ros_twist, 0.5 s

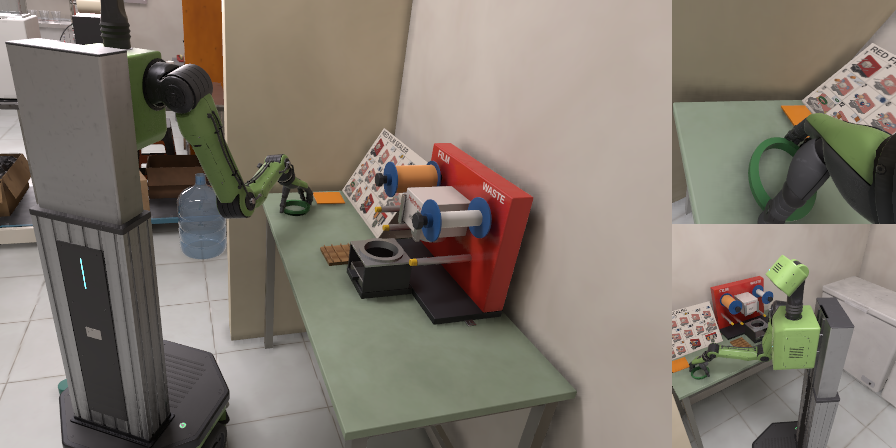R 550 -290 20, 6 1 -100, 91 -40 5, 96, tips 15 -14 122, 21 106 124, 4 106 125, -13 103 122. Base. Camera -1010 -844 775, 87 22 -44, 28 -96 8

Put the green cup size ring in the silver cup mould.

twist: {linear: {x: -0.001, y: -0.002, z: 0.077}, angular: {x: -0.03, y: 0.00, z: -0.02}}
gripper: {position: 0.091}
thumb: {thumb_x: 0.000, thumb_y: 0.000, thumb_z: 0.000}
index: {index_x: 0.000, index_y: 0.000, index_z: 0.000}
middle: {middle_x: 0.000, middle_y: 0.000, middle_z: 0.000}
ring: {ring_x: 0.000, ring_y: 0.000, ring_z: 0.000}
cmd_vel: {linear: {x: 0.000, y: 0.000}, angular: {z: 0.000}}
